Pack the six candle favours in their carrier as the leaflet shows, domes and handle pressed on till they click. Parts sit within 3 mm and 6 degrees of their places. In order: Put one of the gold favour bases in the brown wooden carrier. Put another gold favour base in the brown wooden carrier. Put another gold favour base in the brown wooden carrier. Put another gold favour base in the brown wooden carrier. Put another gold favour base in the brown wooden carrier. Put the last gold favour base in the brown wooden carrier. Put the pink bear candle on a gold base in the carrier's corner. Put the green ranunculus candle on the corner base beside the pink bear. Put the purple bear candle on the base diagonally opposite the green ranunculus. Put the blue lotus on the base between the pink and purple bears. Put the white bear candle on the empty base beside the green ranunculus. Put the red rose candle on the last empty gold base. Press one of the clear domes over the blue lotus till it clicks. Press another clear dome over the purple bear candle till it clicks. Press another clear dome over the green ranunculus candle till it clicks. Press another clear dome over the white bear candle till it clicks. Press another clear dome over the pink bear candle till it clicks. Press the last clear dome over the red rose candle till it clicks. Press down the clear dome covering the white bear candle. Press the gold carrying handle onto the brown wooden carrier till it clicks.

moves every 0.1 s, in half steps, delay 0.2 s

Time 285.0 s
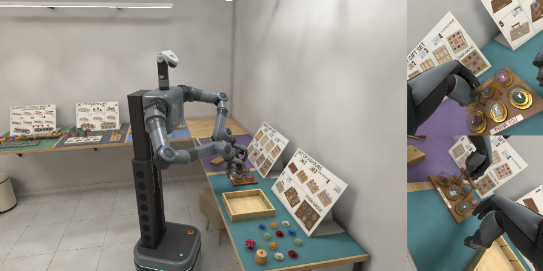C520 R544688591499600500581501558059t516509624i527584625m506584625r487540567e453630525 L559687631502600501401502484010t516466623i525440625m506440625r486457557e530602709

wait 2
L500500503t502487496i499508497m500506497
Lt501494499i500504499m500503499
Lt500501500i500499500m500499500
hold
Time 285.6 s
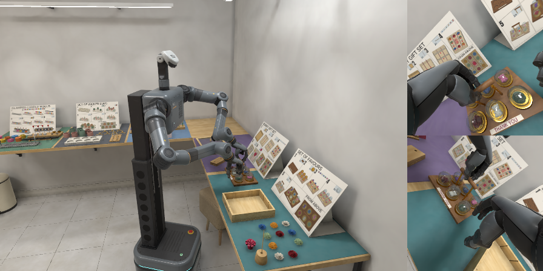C520 R544688591499600500581501558059t516509624i527584625m506584625r487540567e453630525 L559687631502600501401502484010t516467623i525440625m506440625r486457557e530601710

Lt500501500i500498500m500498500
Lt500502500i500498500m500498500
Lt500503500i500496500m500496500
Lt500503500i500497500m500497500
hold
Lr500502504
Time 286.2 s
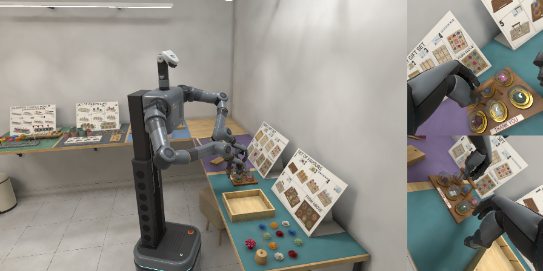C520 R545688591499600500581501558059t516509624i527584625m506584625r487540567e453630525 L559687631502600501401502484018t516470624i525436625m506436625r486457557e530601710

Lr500501505
L500494500r500501505
L500488500t501498500i500502500m500502500r500501507
L500480500t501494500i499506500m500506500
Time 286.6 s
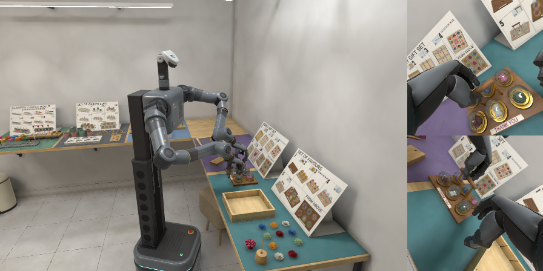C520 R545688591499600500581501558059t516509624i527584625m506584625r487540567e453630525 L559687631502600501401502484021t516472624i525435625m506435625r487458561e530601710

L499478499r500501504
L499484499t500495500i499506500m500506500
Lt500495500i499506500m500506500
Lt500495500i499506500m500506500
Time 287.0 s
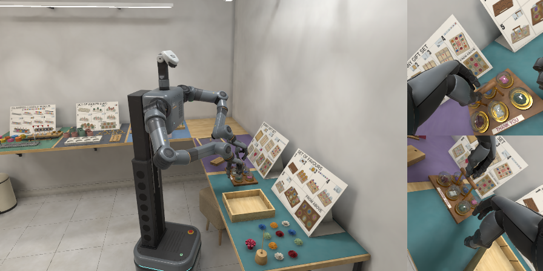C520 R544688591499600500581501558059t516509624i527584625m506584625r487540567e453630525 L559683631502600501401502484010t517467624i525440625m506440625r487459567e530600711

Lt500495500i499507500m500506500
Lt500495499m500505499
Lt500494498i500505498m500504498
Lt502481493i499511495m500510495r500500498
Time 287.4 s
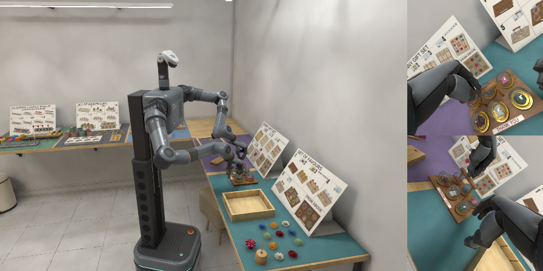C520 R545688591499600500581501558059t516509624i527584625m506584625r487540567e453630525 L559683631502600501401502484000t517461624i524446626m506447625r487460567e530600711

L500504500t504471486i499516492m500514492r500500497
L500508500t503479491i499512495m500509495
L499510501t502489495i499507497m500504498r500500497
L499512501t501498499i500503499m500499500r500500497
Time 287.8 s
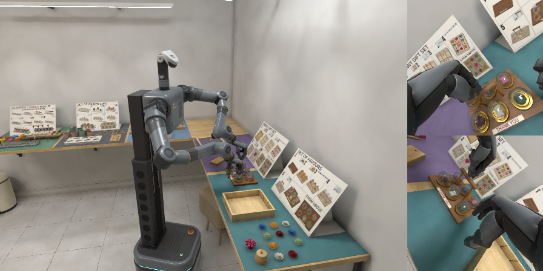C520 R544688591499600500581501558059t516509624i527584625m506584625r487540567e453630525 L559683631502600501401502484000t516456622i524449625m506452623r487460565e530600711

L499514501t500501499i500501499m500498501r500500497
L499516501t501490496i499506497m500502499r500500497
L499520501t503475488i499514494m500508496r500499498
L499524501t506465480i498520490m500513492r500499498
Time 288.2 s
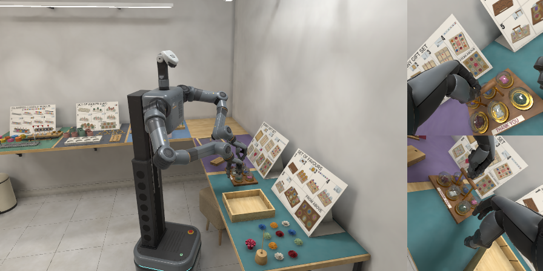C520 R544688591499600500581501558059t516509624i527584625m506584625r487540567e453630525 L559684631503600501401503484000t517459622i524448625m506452622r487460561e530601710

L499530501t505469484i499518492m500511494r500499498
L498534504t504474488i499516493m500509496
L504502499500500500500t503479491i499514494m500506497
Lt503484494i499511496m500504499r500500501
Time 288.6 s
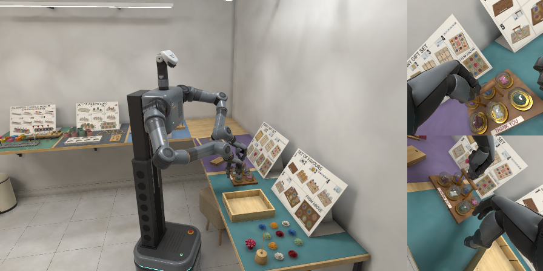C520 R544688591499600500581501559059t516509624i527584625m506584625r487540567e453630525 L559685631504600500401504483000t516457622i524448625m506454621r487458558e530601710

Lt502488495i499509496m500503498
Lt503485494i499509496m500504498r500500502
Lt503484494
Lt503483493i499510496m500506497
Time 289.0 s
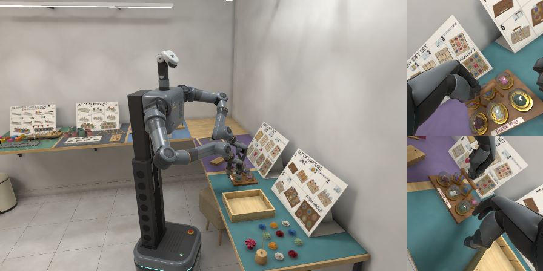C520 R544688591499600500581501558059t516509624i527584625m506584625r487540567e453630525 L560684630504600500401504483000t516457622i524449625m506453623r487458559e530601710

L503502500500500503500t503482493i499511496
L503492500500500506500t503482492i499512495
L503476503500500508500t503481491m500507496
L501454516e499464523
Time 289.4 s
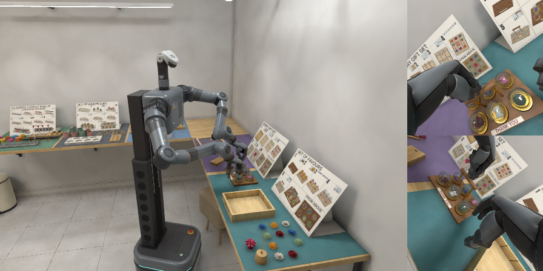C520 R544688591499600500581501558059t516509624i527584625m506584625r487540567e453630525 L560684631502600500401502484000t517456623i524448625m506452623r487458560e530601710

L495442534t503482492i499512495
L490444557t502494497i500501499m500496500r500501502
L489454574t500516502i502484501m500482502r500501505
L488466577t500528501i502476500m500470502r500501505
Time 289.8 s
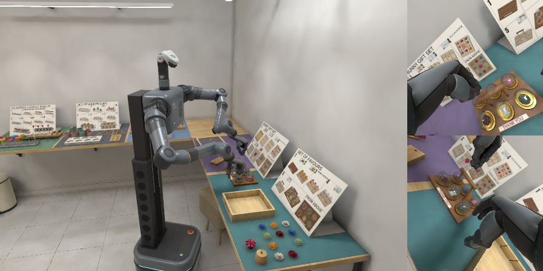C520 R545688591499600500581501558059t516509624i527584625m506584625r487540567e453630525 L559674635500600500401499484000t517456622i524448625m506452623r487458560e529595716

L489476572t500530502i502479500m500476502r500501505e464466562
L492484558i502484499m500483500e467470551
L495490539e474482534
L496498520e488492519
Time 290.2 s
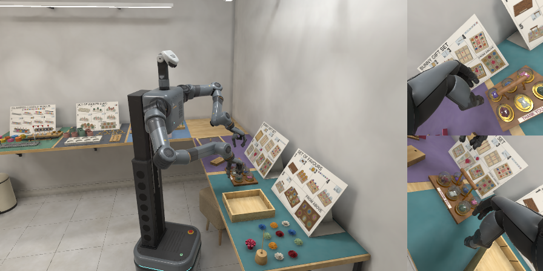C520 R545688591499600500581501558059t516509624i527584625m506584625r487540567e453630525 L557667652499600499401499483040t517482624i526426625m506425625r487460566e521587731

L498500507i500499500
hold
L500500500501500499500
hold
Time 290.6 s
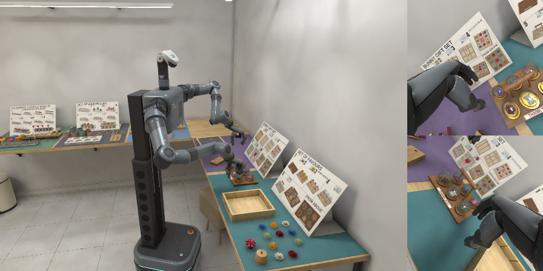C520 R545688591499600500581501558059t516509624i527584625m506584625r487540567e453630525 L556667656499600500401499483050t517487624i527420625m506420624r487460567e518585736

hold
hold
hold
hold
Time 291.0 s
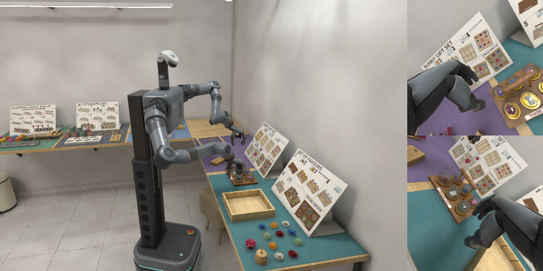C520 R544688591499600500581501558059t516509624i527584625m506584625r487540567e453630525 L556666656500600500401500483050t517487624i527420625m506420624r487460567e518585736

hold
hold
hold
hold
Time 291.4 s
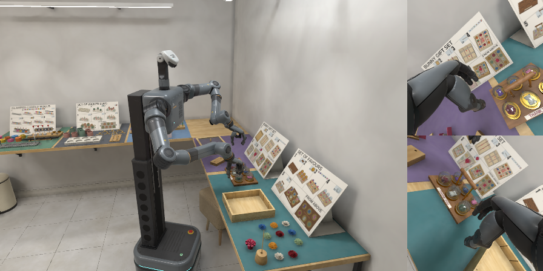C520 R545688591499600500581501558059t516509624i527584625m506584625r487540567e453630525 L556667656500600500401500483050t517487624i527420625m506420624r487460567e518585735

hold
hold
hold
hold
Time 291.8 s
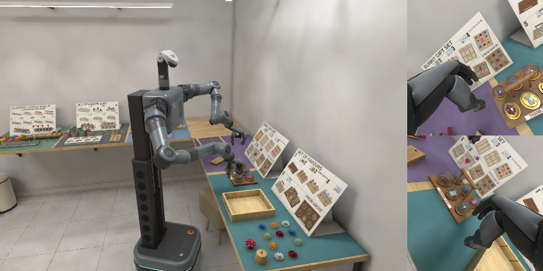C520 R544688591499600500581501558059t516509624i527584625m506584625r487540567e453630525 L556666655500600500401500483050t517487624i527420625m506420624r487460567e518585735

done
